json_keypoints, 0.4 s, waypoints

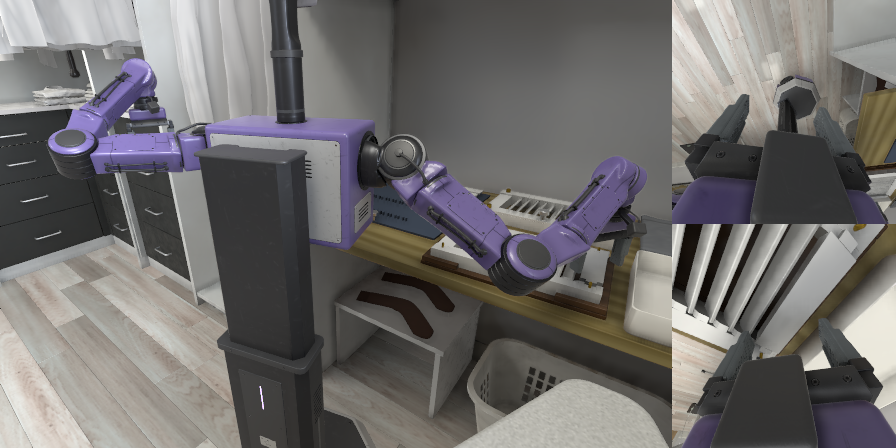R 268 -672 81, 6 -5 -100, 52 -85 8, 94. L 147 535 290, 0 0 -100, 77 -64 0, 94. Base. Camera -672 -415 528, 84 37 -40, 39 -92 -2
{"right": {"points": [259.9, -665.5, 200.3, 238.0, -623.1, 76.3, 297.4, -720.0, 85.0]}, "left": {"points": [147.4, 535.6, 409.9, 191.0, 499.2, 289.9, 103.0, 571.7, 290.0]}, "base": [0.0, 0.0, 0.000]}

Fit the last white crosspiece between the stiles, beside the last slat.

{"right": {"points": [229.9, -660.4, 198.9, 193.3, -640.4, 72.7, 294.4, -691.2, 86.9]}, "left": {"points": [147.5, 535.6, 410.0, 191.1, 499.1, 289.9, 103.1, 571.6, 290.1]}, "base": [0.1, 0.0, 0.000]}
